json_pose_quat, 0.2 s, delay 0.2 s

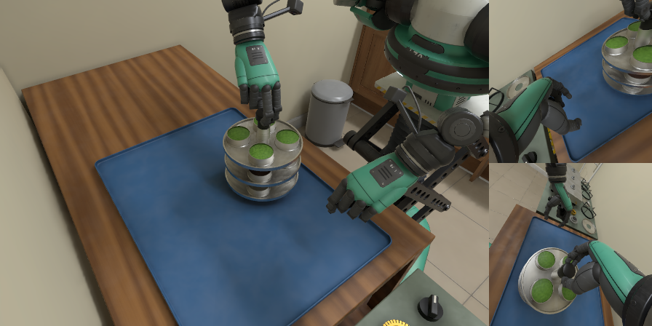R 531 -11 1026, -2 -1 -100, 19 98 -1, 28, tips 15 25 124, 24 68 125, 6 69 125, -10 43 56, -22 42 51. L 470 202 935, -1 -25 -97, -100 0 1, 31, tips 15 -15 124, 15 -79 125, 6 -43 74, -9 -40 66, -21 -39 60. Camera 814 460 1410, -32 -64 -69, -89 45 -1
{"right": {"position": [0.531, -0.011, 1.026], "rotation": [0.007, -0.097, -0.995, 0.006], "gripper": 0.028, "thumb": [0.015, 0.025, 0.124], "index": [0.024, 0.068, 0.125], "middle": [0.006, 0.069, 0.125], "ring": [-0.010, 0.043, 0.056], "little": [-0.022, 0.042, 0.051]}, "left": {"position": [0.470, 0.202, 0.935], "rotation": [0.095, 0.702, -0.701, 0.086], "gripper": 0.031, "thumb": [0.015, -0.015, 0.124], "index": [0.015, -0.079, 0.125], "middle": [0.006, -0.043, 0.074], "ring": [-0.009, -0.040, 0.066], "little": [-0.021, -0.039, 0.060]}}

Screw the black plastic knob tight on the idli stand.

{"right": {"position": [0.532, -0.011, 1.027], "rotation": [0.004, -0.492, -0.871, 0.007], "gripper": 0.013, "thumb": [0.016, 0.041, 0.120], "index": [0.023, 0.060, 0.123], "middle": [0.006, 0.060, 0.122], "ring": [-0.010, 0.043, 0.055], "little": [-0.021, 0.041, 0.051]}, "left": {"position": [0.471, 0.202, 0.935], "gripper": 0.032}}
